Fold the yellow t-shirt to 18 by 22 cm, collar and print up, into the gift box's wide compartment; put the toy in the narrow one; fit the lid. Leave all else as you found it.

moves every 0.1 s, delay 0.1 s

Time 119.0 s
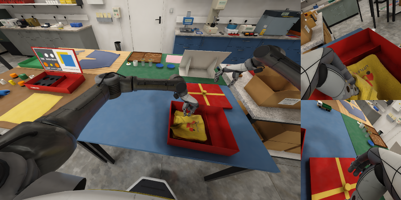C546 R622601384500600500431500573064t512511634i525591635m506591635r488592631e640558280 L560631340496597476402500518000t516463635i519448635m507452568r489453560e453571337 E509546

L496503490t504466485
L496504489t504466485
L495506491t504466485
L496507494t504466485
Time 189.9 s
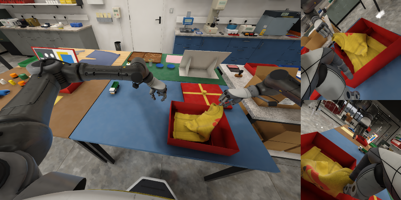C546 R609617348471596505406471518000t517540635i518557636m507549567r489546560e650570258 L514611356502599510402500519018t515473634i517426635m506453581r489456571e405553332 E509546

Rt504532486 L514500498
Rt504532486 L519500499
Rt504532486 L524502498
Rt504532486 L527504497e527503509
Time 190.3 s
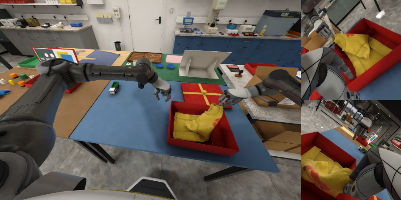C546 R609617348471596505406471518000t517540635i518557636m507549567r489546560e650570258 L523612356502600510402500519018t515473634i517425635m506453581r489456571e413555335 E509546

Rt504532486 L528506498
Rt504532486 L528506498
Rt504532486 L527508498
Rt504532486 L526509498
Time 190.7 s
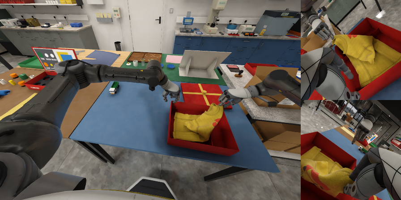C546 R609618348471596505406471518000t517540635i518557636m507549567r489546560e650570258 L534615355502600510402500519018t515474634i517425635m506453581r489456571e422556337 E509546

Rt504532486 L523510498
Rt504532486 L521511499
Rt504532486 L520514499
Rt504532486 L519517500
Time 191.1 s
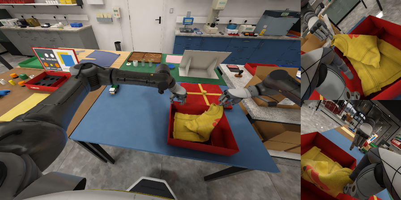C546 R609617348471596505406471518000t517540635i518557636m507549567r489546560e650570258 L545620355502600510402500519018t515474634i517425635m506453581r489456571e433561339 E509546

Rt504532486 L518521500
Rt504532486 L516524500
Rt504532486 L513527500e519515498
Rt504532486 L508528500
